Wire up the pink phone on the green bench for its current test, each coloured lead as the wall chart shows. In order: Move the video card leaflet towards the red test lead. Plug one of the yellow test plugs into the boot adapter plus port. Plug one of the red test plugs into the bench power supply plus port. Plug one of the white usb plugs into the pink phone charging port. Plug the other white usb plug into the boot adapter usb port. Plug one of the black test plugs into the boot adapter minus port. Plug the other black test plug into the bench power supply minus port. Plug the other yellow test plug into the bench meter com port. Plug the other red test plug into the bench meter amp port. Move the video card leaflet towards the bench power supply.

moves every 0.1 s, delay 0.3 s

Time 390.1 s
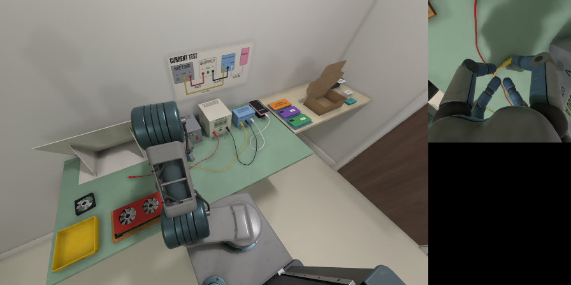C551 R465672362508600494558500581026t500478657i545500657m500523657r493500644e473559313 E472551

R498505501500504500500r510500489
R497510503500508501500r510500488
R498513504501508502500r509500488
R499513502501505501500r508500488
R499511500r507500487
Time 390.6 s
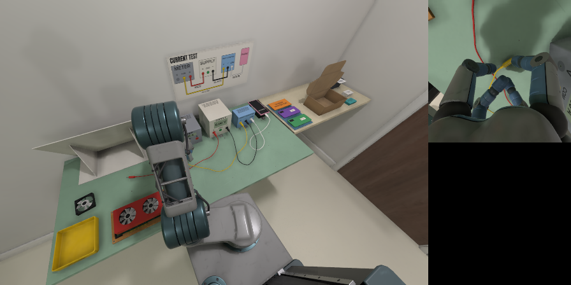C551 R464673362508600494562500579025t500478657i545500657m500522657r510500628e473560313 E472551

R499509500r507500487
R500505501r505500488
Rr503500490
Rr501500492
Rr500500494
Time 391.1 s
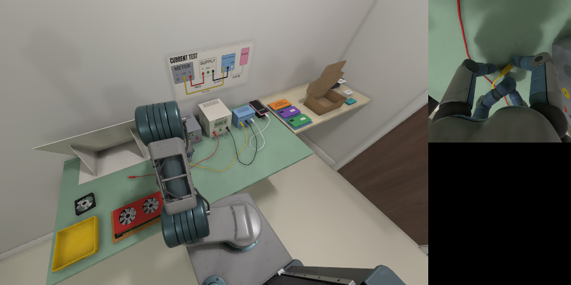C551 R464679363506600494567500575025t500478657i545500657m500522657r522500609e472562317 E472551

hold
hold
R501500501
hold
R501500501
